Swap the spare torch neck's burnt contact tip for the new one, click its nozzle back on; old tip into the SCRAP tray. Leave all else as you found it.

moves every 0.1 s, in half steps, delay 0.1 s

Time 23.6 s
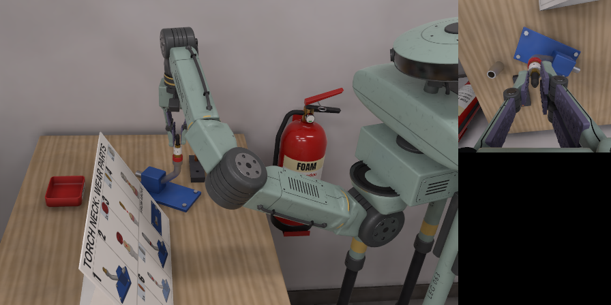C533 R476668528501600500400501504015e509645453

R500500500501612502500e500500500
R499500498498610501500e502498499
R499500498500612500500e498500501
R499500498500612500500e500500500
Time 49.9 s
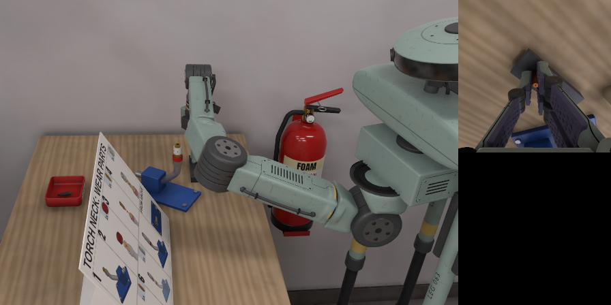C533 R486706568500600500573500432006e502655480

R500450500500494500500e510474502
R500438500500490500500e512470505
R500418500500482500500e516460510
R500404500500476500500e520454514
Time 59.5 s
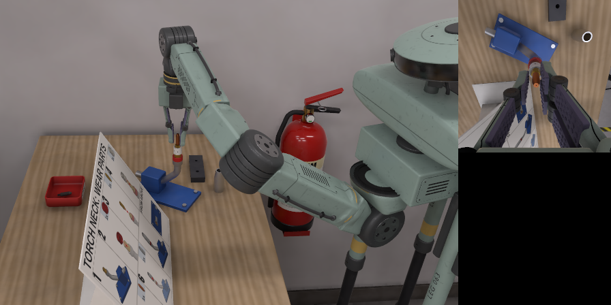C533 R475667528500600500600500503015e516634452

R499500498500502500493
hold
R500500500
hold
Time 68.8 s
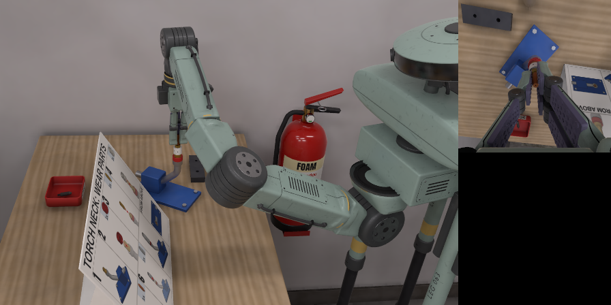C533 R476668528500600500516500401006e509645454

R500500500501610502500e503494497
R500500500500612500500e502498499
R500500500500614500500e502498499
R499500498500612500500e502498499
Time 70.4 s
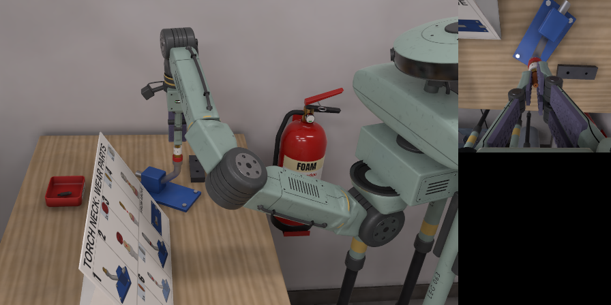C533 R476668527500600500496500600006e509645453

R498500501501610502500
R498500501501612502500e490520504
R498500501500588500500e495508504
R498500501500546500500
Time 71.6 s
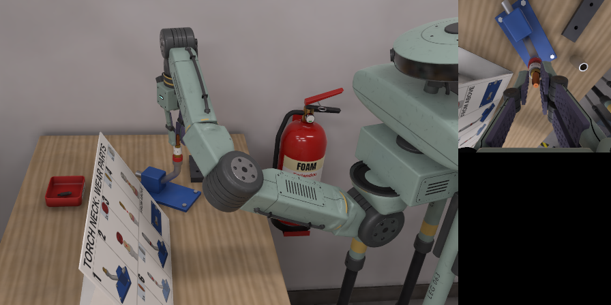C533 R475668527500600500582500557015e508648454

R500500500500418500500e512478492
R502498499500400500500
R502498499500396500500e518470490
R502500499500396500500
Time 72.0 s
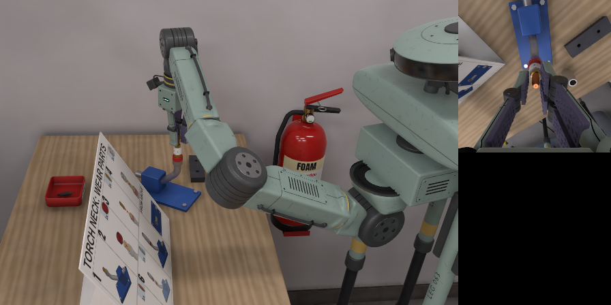C533 R475668527500600500554500584015e509644453

R500500500500396500500e519470494
R501500502500394500500
R501498502500394500500
R501500502500396500500e506490498
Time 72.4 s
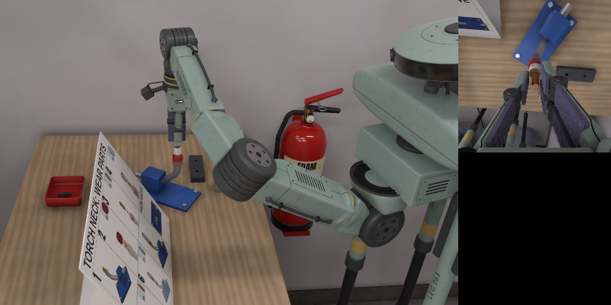C533 R476668527500600500472500596015e513638452

R500500500500396500500
R500500500500394500500e502502496
R500500500500396500500
R501500502500394500500e497506500
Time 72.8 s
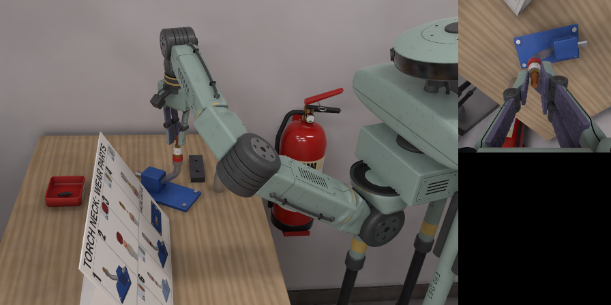C533 R476668528500600500414500551015e514636452

R501500502500394500500
R501500502500396500500e497504500
R498500501500402500500
R498500501500436500500
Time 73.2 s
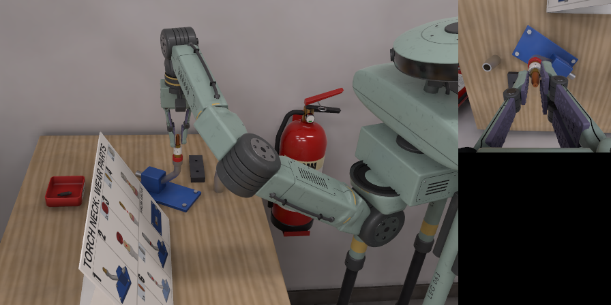C533 R476668528500600500403500477015e514636452

hold
hold
R500500500500500500492
hold
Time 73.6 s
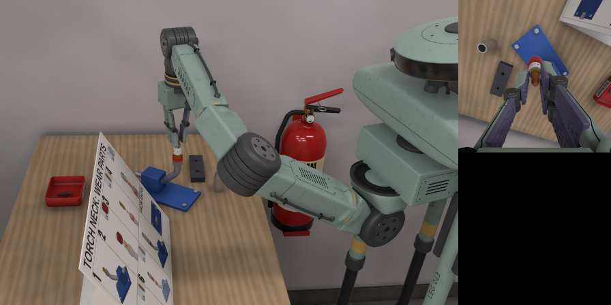C533 R476668528500600500413500450015e515636452

hold
hold
R500500500500502500497
hold
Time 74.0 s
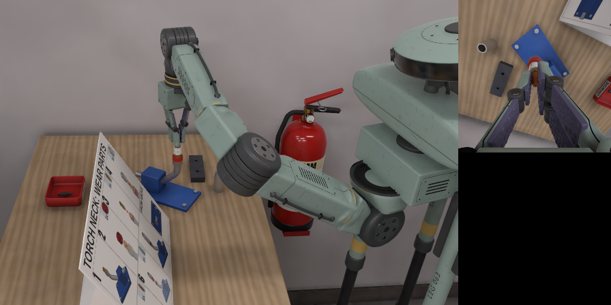C533 R476668528500600500413500450007e515636452

hold
hold
R499500498500532500500
R499500498500566500500
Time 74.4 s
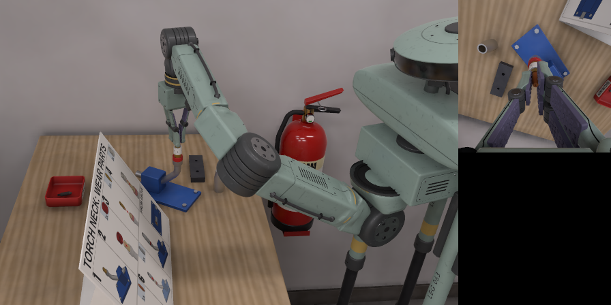C533 R476668528500600500413500451006e515636452

R499500498500582500500e486526502
R499500498500582500500
R499500498500584500500e489522502
R499500498500582500500
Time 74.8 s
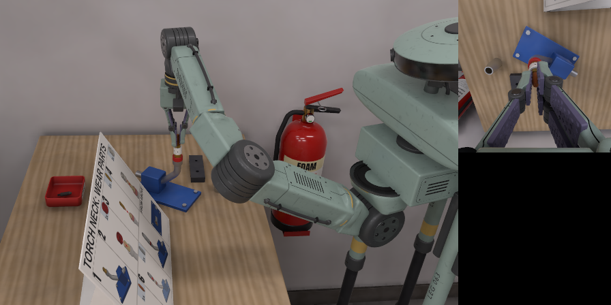C533 R476668528500600500400500494006e511641452

R499500498501582502500
R499500498500582500500e490520504
R497500500500582500500e502498499
R497500500500584500500e505494496
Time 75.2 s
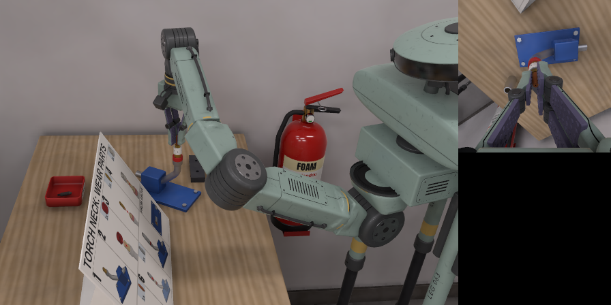C533 R476668527500600500418500557006e509646453

R499500498501584502500
R497500500500582500500e500500500
R497500500500582500500e504492499
R498500501501576502500
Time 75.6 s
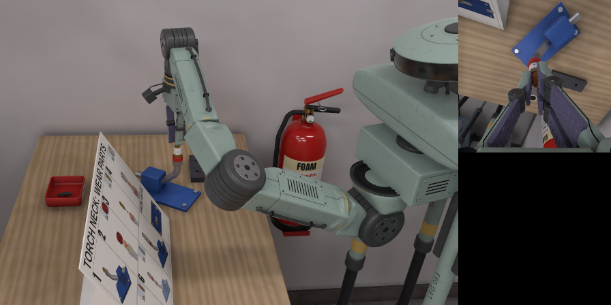C533 R476668527501600500466500594006e509645453

R498500501501550502500
hold
hold
R500500500500500500500
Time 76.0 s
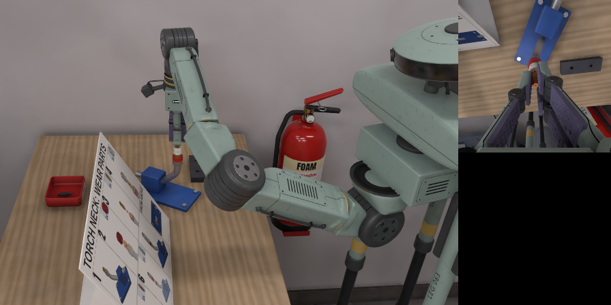C533 R476668527500600500501500600006e508646453

R500500500500500500517
hold
hold
hold
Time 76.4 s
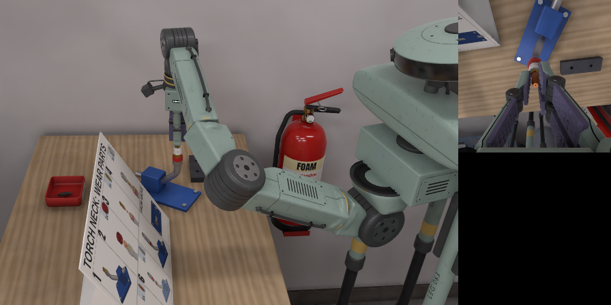C533 R476668527500600500502500600014e508646453

hold
hold
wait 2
R500486500e505486503
R500470500e509476508
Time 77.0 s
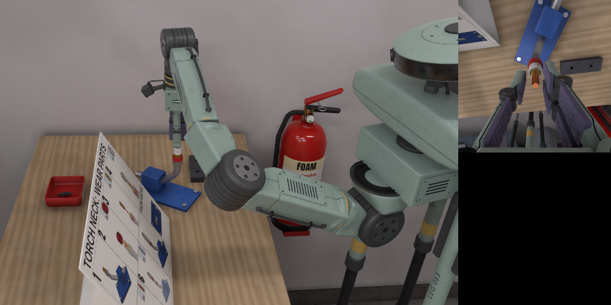C533 R476668527500600500502500600023e508646453

R507454502501502502500e512470511
R521448506503506503508e517466504
R549462513504514507500e518474490
R576482523506520513515e514486477
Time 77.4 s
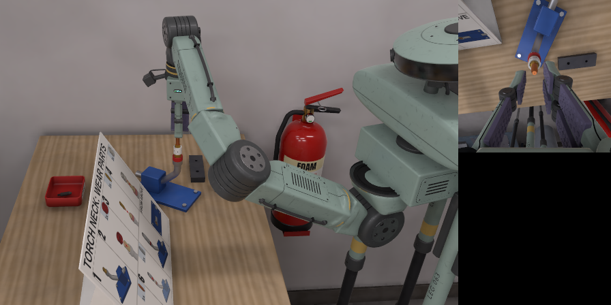C533 R477660528499600501503499600024e511640455

R590498527508524515500e510498472
R592504526509526516508e507500475
R585518524509528516500e503510476
R568534520507528517507e497520479
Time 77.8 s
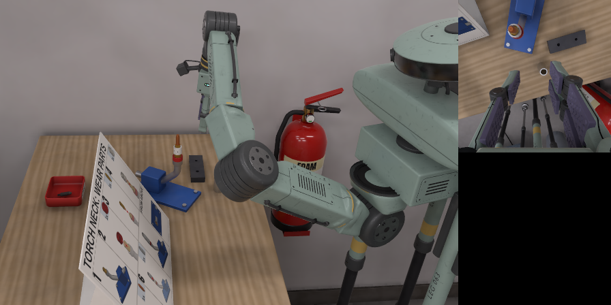C533 R492657532490599506518496598040e514638449

R549558516507530517500e492534475
R528576510506530516504e488546471
R512592505505528517500e487556467
R504598502505526517500e488562465
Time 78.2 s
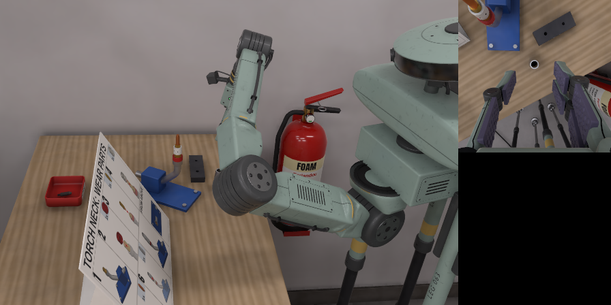C533 R505666536479597514538495592050e513644444

R500588500505522514500
R500574500503518513503
R500552500504514510500
R501532502502510506500
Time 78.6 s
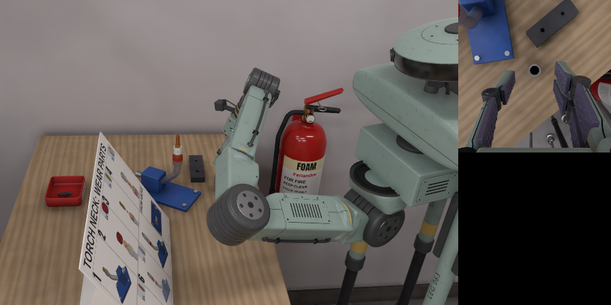C533 R506687537469593522556499583055e510657438

R500516500
hold
R500500500
hold
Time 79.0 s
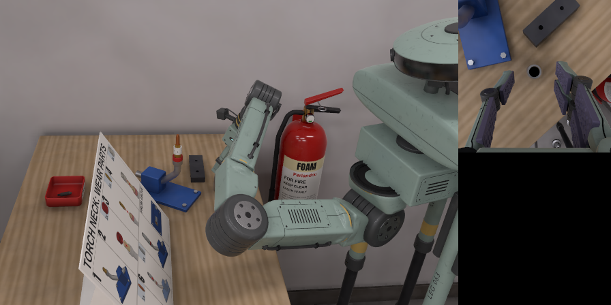C533 R506692537468592524560500580055e510660436

R502502499
R506512495
R509524492500500500497
R503538497e501514492
R492548507e496518498
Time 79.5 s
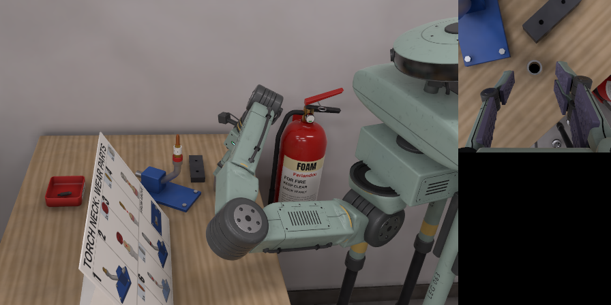C533 R507695536468592524559499580053e510661435

R486552512e493522504
R484550512e492524507
R485540510e494520505
R488530508e497512505
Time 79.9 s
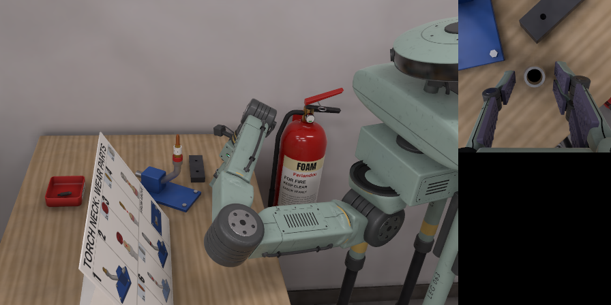C533 R504706538468592524559500580052e509666436

R495516504e498506501
hold
R500500500
R500500500500500500468
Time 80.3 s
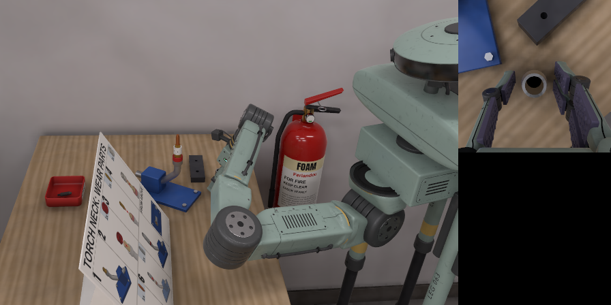C533 R504709539468592524559500580052e509667436

hold
R500500500
hold
hold
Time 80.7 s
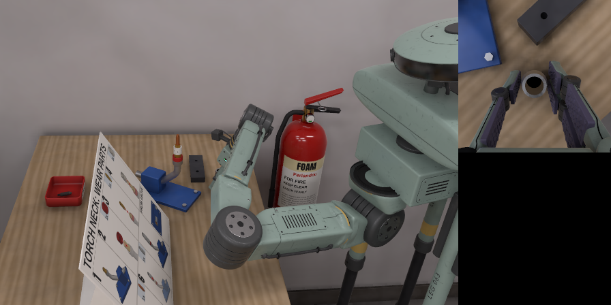C533 R504709539468592524559500580037e508667436

hold
hold
hold
hold
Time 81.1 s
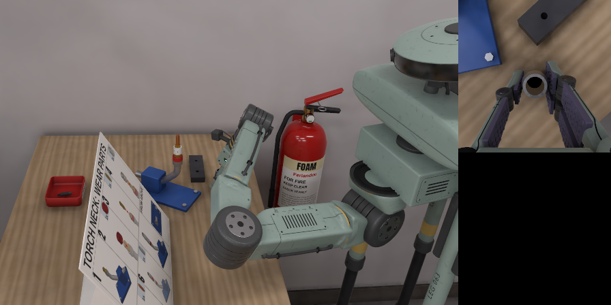C533 R503709539468592524559500580028e509667436

hold
hold
hold
R500486500
R500468500
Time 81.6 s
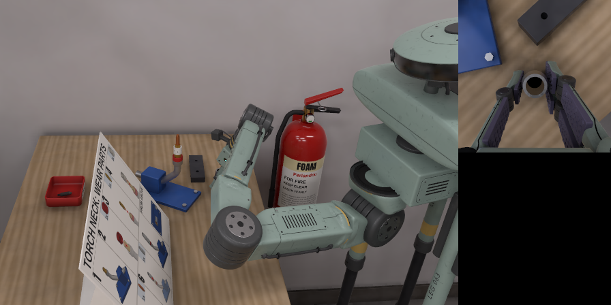C533 R503708539468592524559500580028e509667436

R500442500
R500420500
R500404500
R500400500e509446513
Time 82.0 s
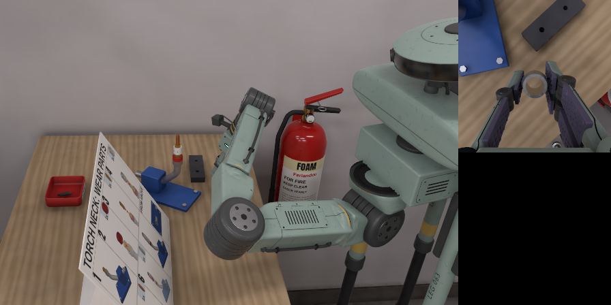C533 R503695539468592524559499580028e509663437

R500396500e510444515
R500398500e510448518
R497398500e512450519
R490400498498498501500e513450518
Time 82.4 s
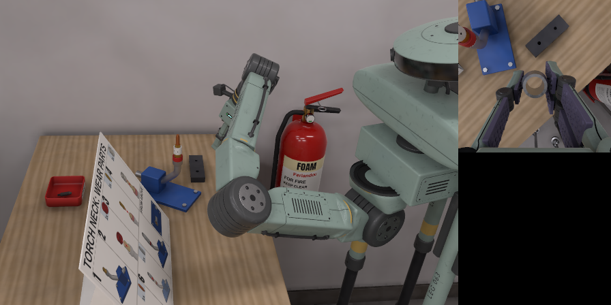C533 R503676539468592524560499580028e511652440

R472406490498494501500e513458512
R450424480500488500500e512470505
R425454470501484502500e510486494
R413484465501482502500e505500488
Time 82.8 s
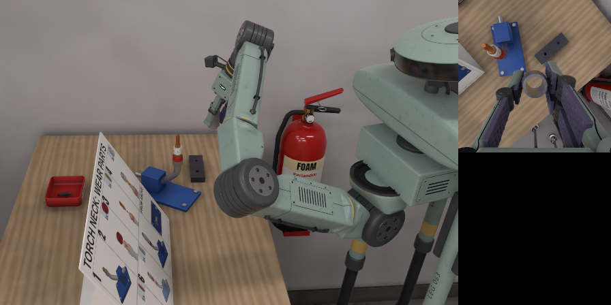C533 R496656536467592522555499584028e514643443

R413502465500480503500e502508487
R423508469498482501500e501508492
R442510476498488501500e500506494
R464506486501492502500e500504494
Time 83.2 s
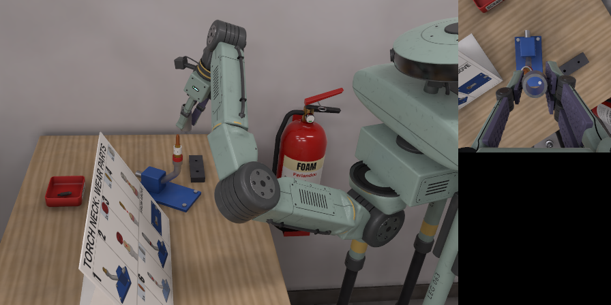C533 R479656529465592517544500590028e514644441

R483502493
hold
R500500500
hold
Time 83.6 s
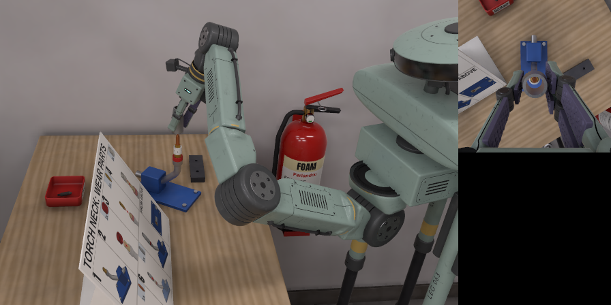C533 R476656528463591517542500591028e514645440

hold
hold
R500510500
R500522500
R500532500
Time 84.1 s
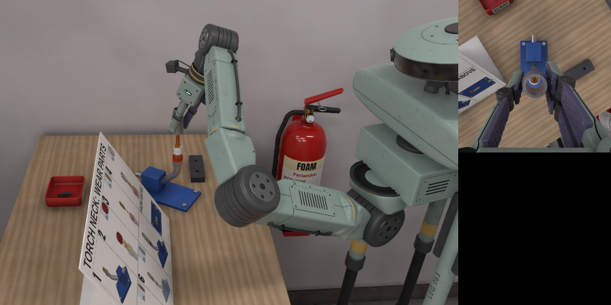C533 R476657528463591517542500591028e514645440

R500536500
R500534500
R500526500
R502514499
